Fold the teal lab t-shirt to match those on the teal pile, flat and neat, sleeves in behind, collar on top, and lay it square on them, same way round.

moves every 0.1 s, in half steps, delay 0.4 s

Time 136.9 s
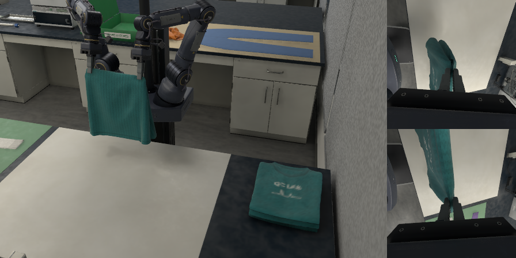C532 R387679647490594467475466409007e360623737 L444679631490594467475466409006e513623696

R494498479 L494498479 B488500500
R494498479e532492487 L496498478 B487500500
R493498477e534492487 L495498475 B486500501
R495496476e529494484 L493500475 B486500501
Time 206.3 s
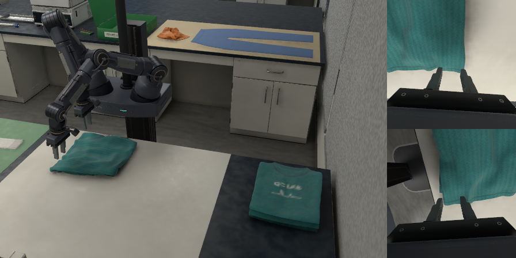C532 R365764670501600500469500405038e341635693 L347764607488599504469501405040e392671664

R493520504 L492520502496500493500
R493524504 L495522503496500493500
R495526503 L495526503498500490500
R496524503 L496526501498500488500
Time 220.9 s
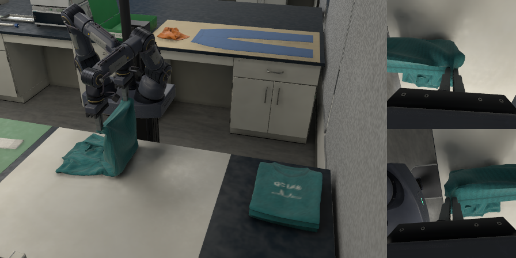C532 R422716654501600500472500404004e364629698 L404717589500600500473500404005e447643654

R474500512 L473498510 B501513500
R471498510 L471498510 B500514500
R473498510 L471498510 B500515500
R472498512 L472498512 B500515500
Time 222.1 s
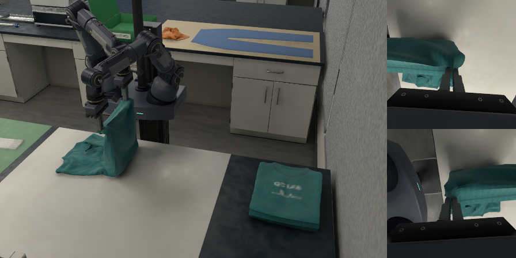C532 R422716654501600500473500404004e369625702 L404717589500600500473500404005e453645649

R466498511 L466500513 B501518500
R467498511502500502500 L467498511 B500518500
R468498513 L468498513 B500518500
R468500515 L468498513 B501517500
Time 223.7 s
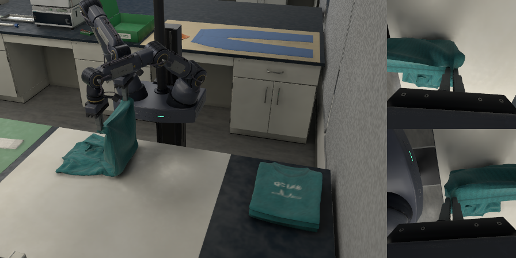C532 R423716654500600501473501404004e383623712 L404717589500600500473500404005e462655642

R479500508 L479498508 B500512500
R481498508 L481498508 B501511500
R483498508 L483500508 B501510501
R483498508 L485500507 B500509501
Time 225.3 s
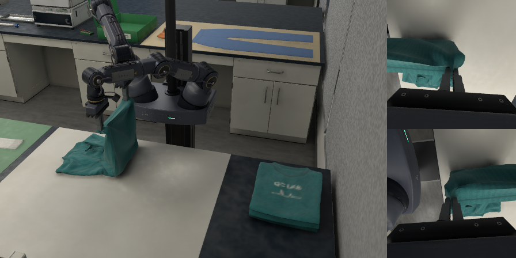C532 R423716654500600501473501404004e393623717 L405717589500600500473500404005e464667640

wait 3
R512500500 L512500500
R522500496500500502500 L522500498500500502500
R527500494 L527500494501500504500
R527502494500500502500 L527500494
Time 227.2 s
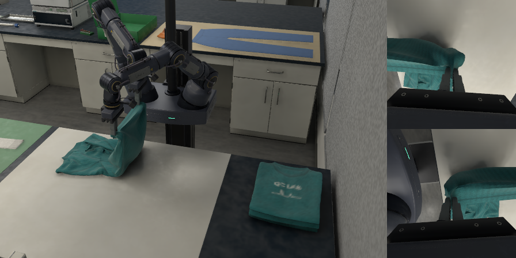C532 R439720649494600502473500404004e400623700 L421720585494600502473500404005e482652637

R543536491501500504500 L543534491501498504500
R543540491501500504500 L543540491501500504500
R543544491 L543544491501500504500
R545548489501500504500 L545546489501500504500
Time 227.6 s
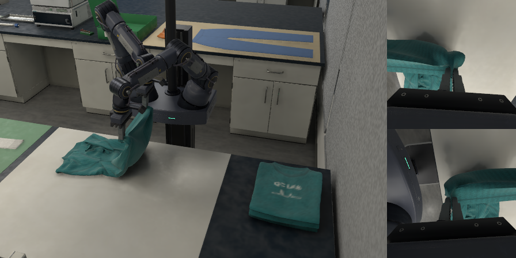C532 R447726647491600502473500404004e407625691 L429726583491600502473500404005e489649636

R545550489501500504500 L547548488501500504500
R545550491501498504500 L547550490501500504500
R547550490501500504500 L547550490501500504500
R547548490501500504500 L547550490501500506500
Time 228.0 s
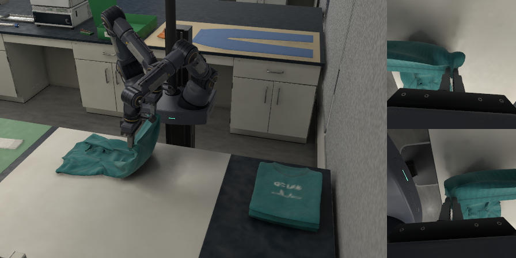C532 R457735645489599503473500404004e416629680 L438735580488599503473500404005e495650633

R547546488501500504500 L547546488501500506500
R547544488501500506500 L547544490501498504500
R547542490501500506500 L545542491501498504500e536522478
R545542491501500504500 L545542491501500506500e538526478
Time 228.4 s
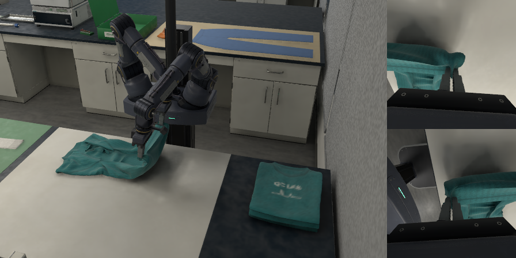C532 R466746642485599504473500404004e428636670 L448746577485599504473500404005e501652629

R545542491501500504500 L545542489501500506500
R541540490501500506500 L543540489501500506500
R541538492 L541538490501500506500
R539536492501500504500 L539534492501500504500
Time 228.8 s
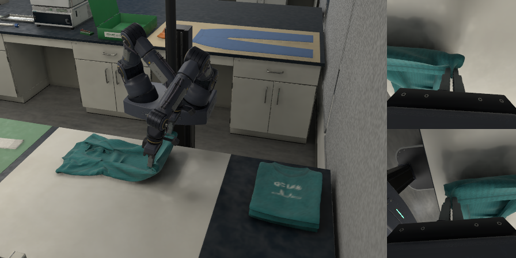C532 R475754639481598505473500404004e437643665 L457755575482598505473500404005e507655626

R537532492501500504500 L537530492501500504500
R537530492501500504500 L537528492501500504500
R535526493501500504500 L535526491501500504500
R533522493 L533522493501500504500
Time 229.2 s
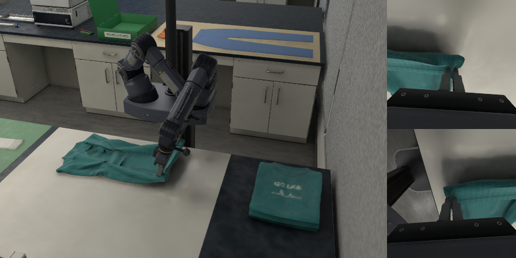C532 R486764636477597507473500404004e451654660 L468765572477597507473500404005e515661621

R529518494500498502500 L531518494
R529518494500498502500 L531516494500500502500
R529516494498500502500 L529514494
R527514494498500502500 L527512494500498502500
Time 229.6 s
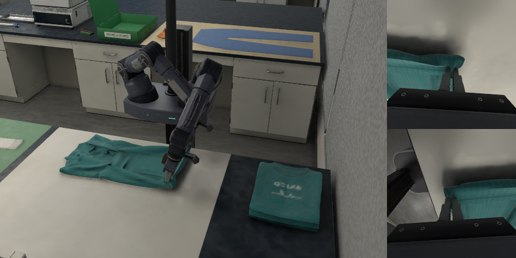C532 R493770634474596508473500404004e457661658 L475770570474596507473500404005e520665619

R525510495500500502500 L525510495
R524510495 L524510495500500502500
R522508498 L522508496
R522508498500500502500 L522508496
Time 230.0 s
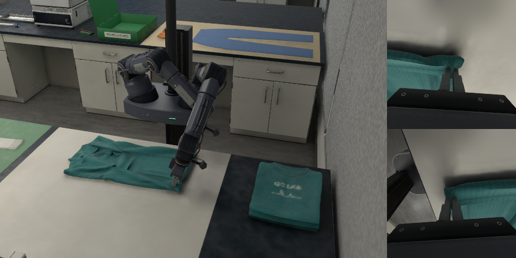C532 R500775632472596507473500404004e464670658 L482775568472596508473500404005e525669618

R520508496 L520506496
R518508496 L520506498500500502500
R510502500
L504500501
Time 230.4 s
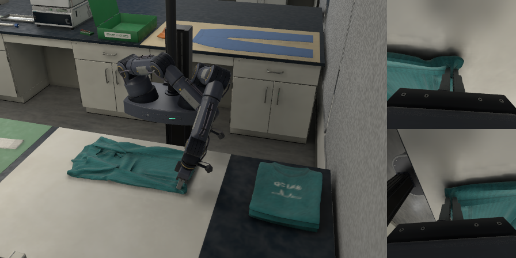C532 R505777631471595508473500404004e468675658 L487777566471595508473500404005e528671617

hold
hold
L498500502
R500498500500500502500 L500498502500500502500
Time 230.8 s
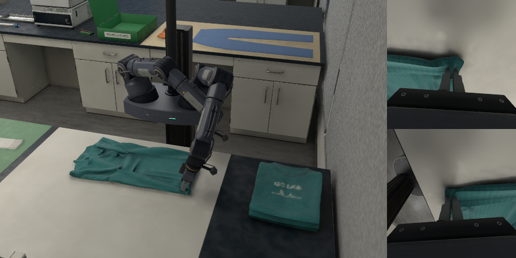C532 R509778630470595508473500404004e470678659 L491778565470595509473500404005e530673617

R504492499502500508500 L502492502502500508500
R506488501502500512500 L506486499503500516500
R508484500503500514500 L508484498504500518500
R504486501504500511518 L506486501503500516517
R500492502
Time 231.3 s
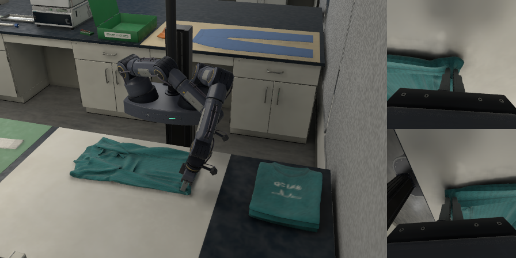C532 R509778630469595508473500404004e471680659 L491778565469595509473500404005e531673617

R498498502500500502500
L496496501
hold
hold
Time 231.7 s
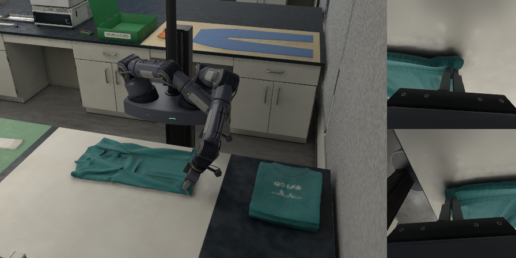C532 R510776630462592511473500404004e475684660 L492776565459590511473500404005e537675618

R498498502
hold
hold
hold
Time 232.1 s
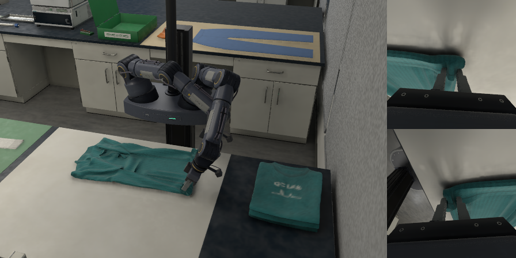C532 R510775630461591511473500404022e475684661 L492775565458590512473500404022e537675618

R510500498499500496500 L508500500499500496500
R520502496496500491500 L520502498498500492500
R524504497496500489500 L524502495498500490500
R524502495497500486500 L524502495498500488500
R522500496497500486500 L522500496496500489500
R518498496495500487500 L522498496496500489500
R518496498495500485500 L520496498495500487500
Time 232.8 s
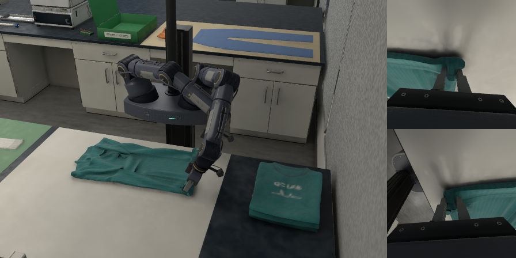C532 R514776629465593509473500404022e476685661 L496776564462592511473500404022e536675618

R516492497494500483500 L520492496495500485500
R514484497496500482500 L520484496497500484500e491484504
R514476499496500482503 L518476498497500484503e491480506
R512472500494500483500 L516472499495500485500
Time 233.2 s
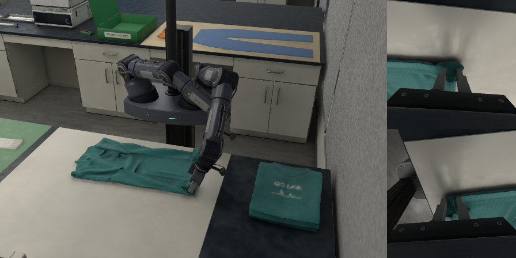C532 R519776627475597507473500404022e474683660 L501776563470595508473500404022e535672618

R502472502495500487500 L510472500496500489500
R494472501498500492500 L504470501498500492500
R487472505499500494500 L503472504498500492504
R477470507499500494500 L504470507498500492500
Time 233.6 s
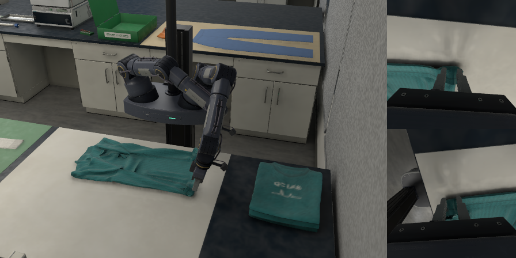C532 R522772626488599503473500404025e470675659 L505772562481598505473500404022e532667620

R465466509499500494503 L502466510499500494500
R455464509499500494500 L502464512499500494500
R447462511 L505462515
R433462514499500496500 L506462517499500496500
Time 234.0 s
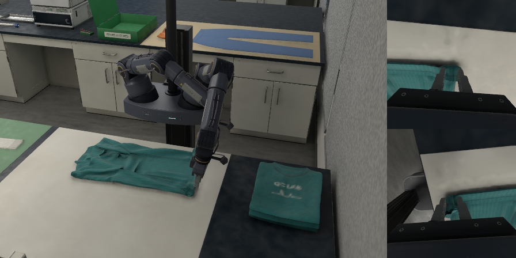C532 R519766627493600502473500404025e464667659 L506766562487599504473500404026e530662622

R426462515499500496500 L506462519499500494504
R415460515499500496500 L504460520
R411462516500500498503 L504462522499500496505
R408466517500500498500 L506464521
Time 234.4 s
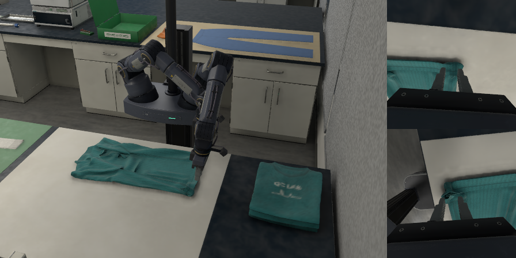C532 R510760628496600501473500404028e456659660 L507760564489599503473500404026e530658625

R404468518500500498504 L504466520499500496500
R405470515 L502470520
R409474515 L502474518500500498500
R413478514 L503478516500500498500
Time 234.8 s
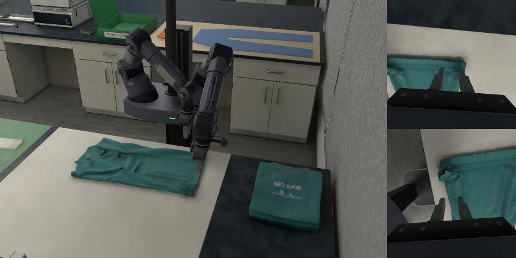C532 R489751632499600500473500404028e437643664 L509751568493600502473500404031e530649631

R421482512 L503480514
R451490508 L502488510500500498500
R482496504
hold
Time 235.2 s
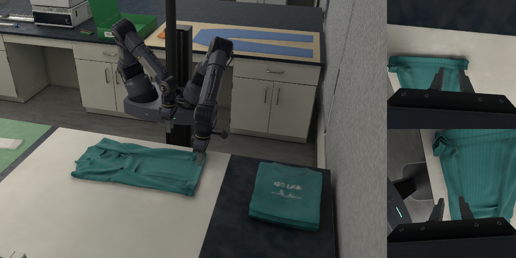C532 R470745635500600500473500404032e421636670 L509745572495600501473500404031e530645635

hold
hold
hold
R464492505 L499492506
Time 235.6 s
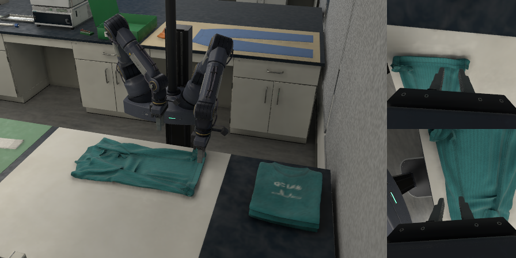C532 R463744636500600500473500404032e417634673 L510744572496600501473500404031e530644636

R428486509 L500484510500500498503
R412482508 L499480515
R414482507 L501482514500500498500
R413484506 L504484511
R415486505500500500503 L502484512500500498500
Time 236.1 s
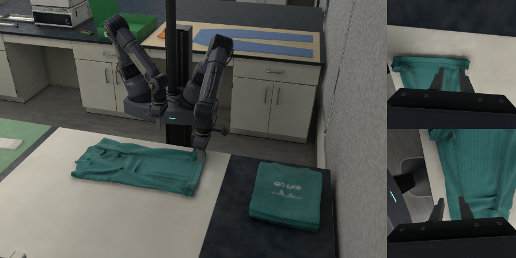C532 R459743636499600500473500404032e412632675 L510743573496600501473500404031e531643637

R417486505 L500486512
R417486505 L500486512500500498500
R419488502 L502486510
R419488502 L502488510
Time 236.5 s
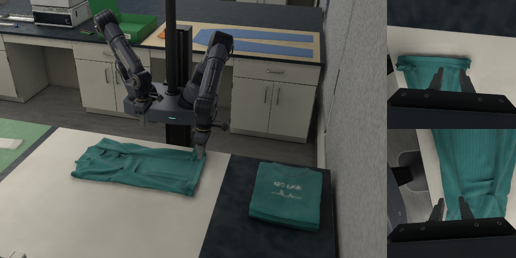C532 R440740637500600500473500404032e400630684 L511740575497600501473500404034e531640640

R423490502 L502490510500500498500
R425490501 L502490510
R429492500 L502490508
R430492498 L502492508
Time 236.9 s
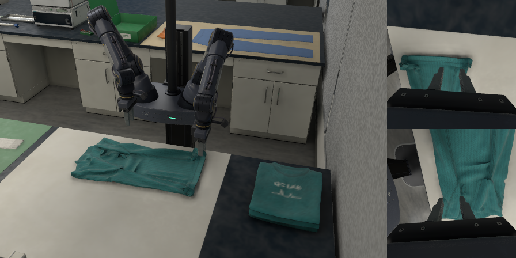C532 R423737638500600500473500404035e392629692 L511737577498600501473500404034e531638642

R434492497 L502492508
R436494499 L501492506
R441494500 L501494506498500498500
R443494499 L501496506
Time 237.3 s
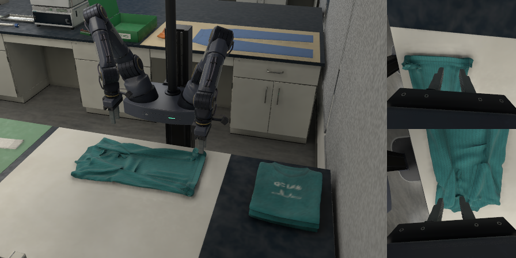C532 R408736638500600500473500404035e389628696 L511736578499600501473500404034e531637643

R445496499 L501496506
R449496498 L501496506
R451496498 L501496506
R455496499 L501496504
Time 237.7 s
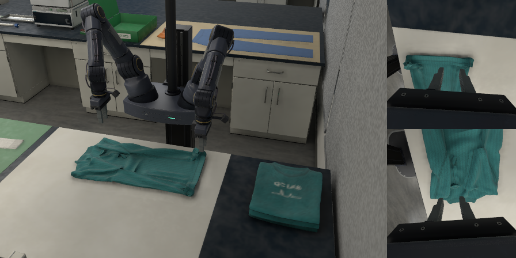C532 R393734637500600500473500404035e385629700 L511734580500600500473500404034e532636645

R457498499 L501496504
R461498498
R461498498 L501498504
R463498499
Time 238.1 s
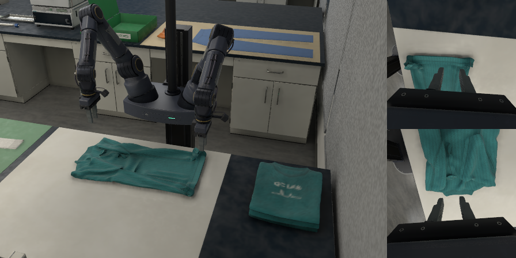C532 R382734636500600500473500404035e382630701 L512734580500600500473500404034e532636646

R465498499
R467498499 L501498504
R467498499
R469500500
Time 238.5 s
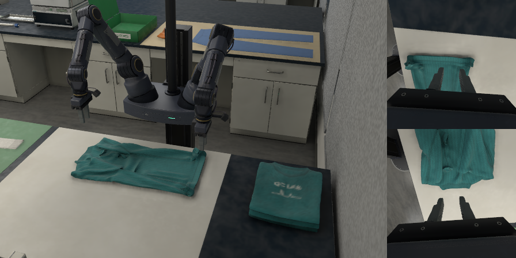C532 R373733636500600500473500404035e380631701 L512734581500600500473500404034e532635646

R482500500
L502498502
hold
hold
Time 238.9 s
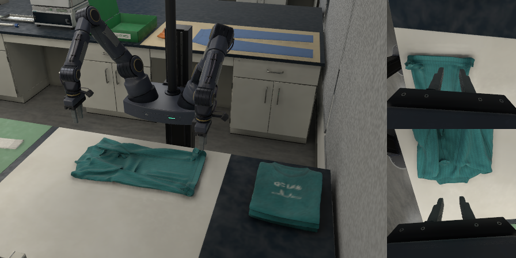C532 R366733635500600500473500404035e379632700 L512733581500600500473500404034e532635646

hold
R500498502
hold
R502498502
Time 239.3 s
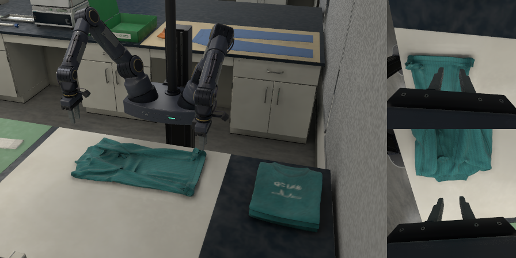C532 R365733635500600500473500404035e378632700 L512733581500600500473500404034e532635646

L502498502
hold
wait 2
R509506513 L499506515
R517514525500500500503 L497514527
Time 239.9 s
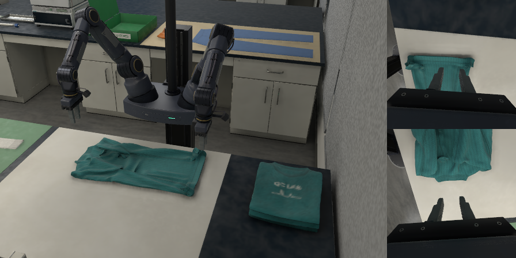C532 R365733635500600500473500404035e378632700 L512733581500600500473500404034e532635646

R525520532 L497518537
R528526535 L496522542
R530534539 L495528546
R535540542500500500504 L495534554
R538546545 L494542560e506498509
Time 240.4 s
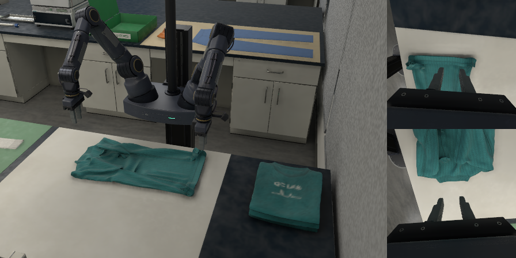C532 R366735637500600500473500404035e379632701 L512735583500600500473500404034e532635647

R539552549 L495548564e505500505
R538556547 L497552566
R538562545 L498556568
R535562542 L499558564
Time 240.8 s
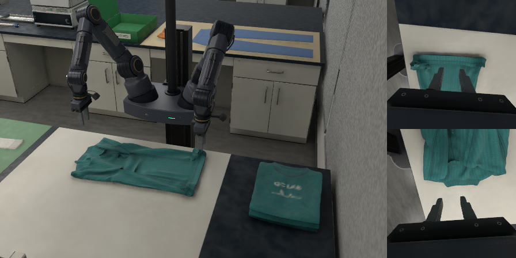C532 R374744646500600500473500404039e380631703 L511742595500600500473500404034e533633651

R530560537 L502558559
R524554528 L502554551
R519552523 L501550545
R516544519 L501544536
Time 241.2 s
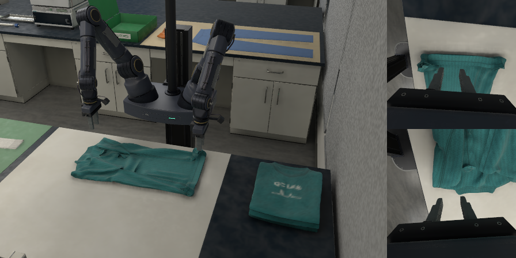C532 R382757656500600500473500404039e380633698 L510754609500600500473500404034e532633650

R513538516 L502538530
R509532513 L503534526
R506526509 L502526520
R503514505 L503514514
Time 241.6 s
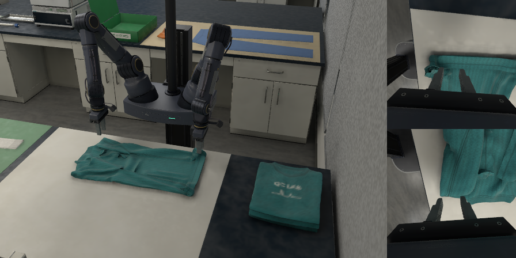C532 R387768661500600500473500404039e380637687 L510766619500600500473500404034e528636644

L501504506
hold
R500500502
hold
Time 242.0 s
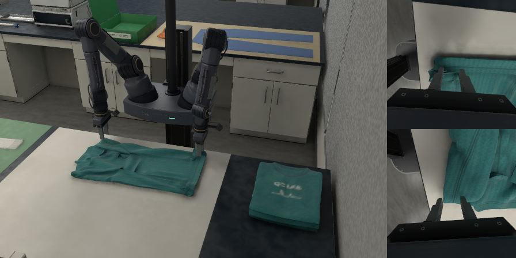C532 R389775663500600500473500404039e383640679 L511773623500600500473500404034e524639640

hold
L496498491500500500495
R498502500 L494498479500500500486
R496504501 L490500471
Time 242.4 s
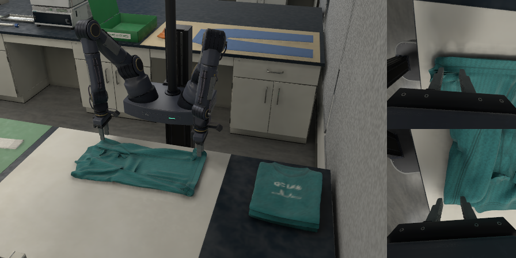C532 R389775663500600500473500404039e383640679 L511773623500600500473500404034e524639640

R496506501 L490502469
R498508502 L491508477
R500510502 L495514487
R500510502 L498520492
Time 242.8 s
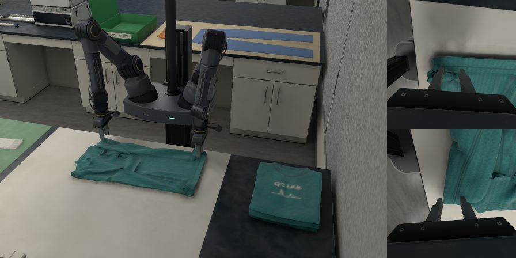C532 R388776663500600500473500404039e382641679 L510773620500600500473500404034e524640639

R500508502 L500522498
R500504502 L500514502
hold
hold
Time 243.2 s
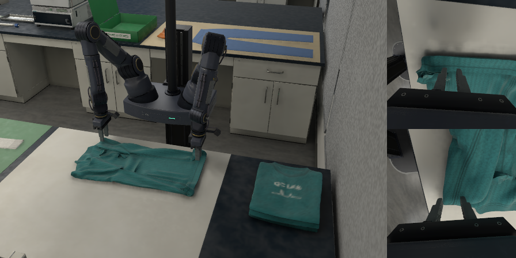C532 R388778663500600500473500404039e383642676 L508775616500600500473500404020e523643636

hold
L500504500
L500512500
L500514502
L502508502
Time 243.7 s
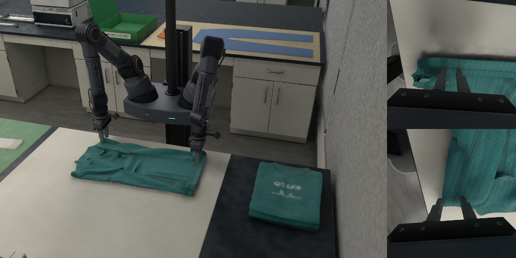C532 R388779663500600500473500404039e383643675 L508778615500600500473500404020e522644634

L500504502
hold
L500500502
hold
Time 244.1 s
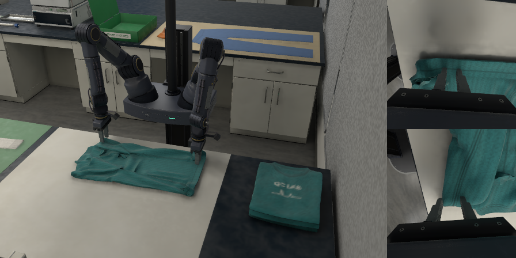C532 R388779663500600500473500404039e383643675 L508780615500600500473500404020e521646632

L500502502
L500502502
hold
L500500502
L500502502
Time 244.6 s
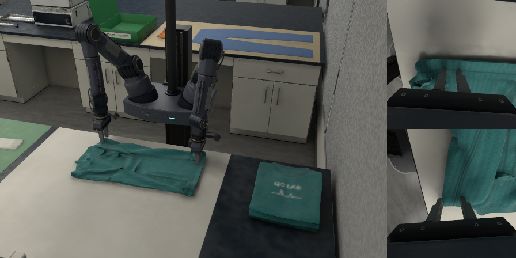C532 R388779663500600500473500404039e383643675 L508781615500600500473500404020e520646632

hold
hold
hold
hold
hold
